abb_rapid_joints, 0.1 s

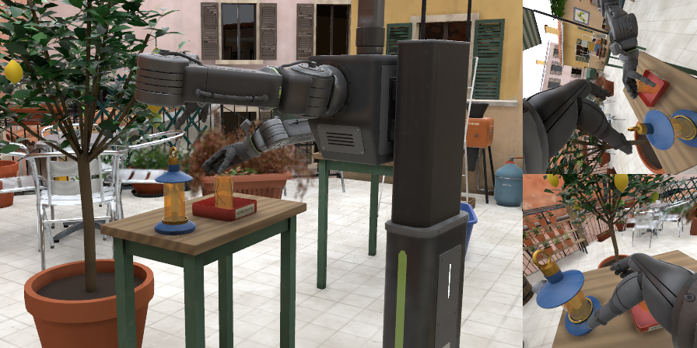R joints 65 30 -88 114 10 -62 137, 526 50 165, 27 73 -63, 94 -34 0, 81, tips 12 -11 103, 18 89 104, 3 89 105, -11 90 103, -23 88 86. L joints 104 72 -96 127 94 -38 -37, 483 168 310, 56 -6 -82, -11 98 -15, 81, tips 13 10 103, 20 -87 105, 5 -89 105, -9 -34 55, -18 -33 50. Torso joints 701. Base. Camera -669 1188 448, 65 -74 -18, -75 -66 0
T_ROB_R: MoveAbsJ [65.2,30.2,-88.2,114.0,9.7,-62.1,137.4], vmax, fine, tool0;
T_ROB_R: g_MoveTo 80.6;
T_ROB_R: Set_thumb [12.4,-10.9,103.0];
T_ROB_R: Set_index [17.8,89.1,104.3];
T_ROB_R: Set_middle [2.9,89.5,105.2];
T_ROB_R: Set_ring [-10.7,90.3,102.5];
T_ROB_R: Set_little [-23.4,87.9,85.6];
T_ROB_L: MoveAbsJ [104.4,72.3,-96.2,126.6,93.7,-38.2,-36.6], vmax, fine, tool0;
T_ROB_L: g_MoveTo 80.6;
T_ROB_L: Set_thumb [12.7,10.3,103.3];
T_ROB_L: Set_index [19.6,-87.3,104.9];
T_ROB_L: Set_middle [5.1,-89.5,105.0];
T_ROB_L: Set_ring [-8.5,-34.2,55.3];
T_ROB_L: Set_little [-18.0,-32.6,50.0];
Set_torso [701.4];
Set_base [0.0,0.0,0.0];

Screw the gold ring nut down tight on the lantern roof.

Stop;
